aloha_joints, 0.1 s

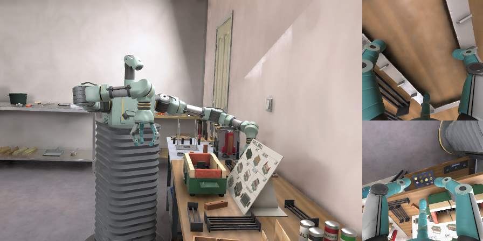R joints 100 28 -88 86 -123 120 93, 546 -137 241, 0 0 -100, -26 96 0, 58, tips 0 -37 147, 32 18 147, -32 19 147. L joints 54 71 -61 63 -127 94 27, 437 637 13, 1 2 -100, 42 91 2, 142, tips 0 73 142, 82 -34 140, -82 -34 141. Torso joints 355. Base. Camera 1809 -721 517, -84 52 -12, 52 85 4
[0.945, 1.236, -1.073, 1.098, -2.212, 1.645, 0.470, 1.00, 0.000, 0.073, 0.142, 0.082, -0.034, 0.140, -0.082, -0.034, 0.141, 1.749, 0.483, -1.535, 1.500, -2.140, 2.090, 1.621, 0.41, 0.000, -0.037, 0.147, 0.032, 0.018, 0.147, -0.032, 0.019, 0.147, 0.355, 0.000, 0.000, 0.000]

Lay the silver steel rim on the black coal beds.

[0.954, 1.230, -1.077, 1.077, -2.209, 1.658, 0.448, 1.00, 0.000, 0.117, 0.118, 0.105, -0.063, 0.114, -0.106, -0.064, 0.112, 1.749, 0.484, -1.535, 1.501, -2.140, 2.090, 1.621, 0.41, 0.000, -0.037, 0.147, 0.032, 0.018, 0.147, -0.032, 0.019, 0.147, 0.355, 0.000, 0.000, 0.000]
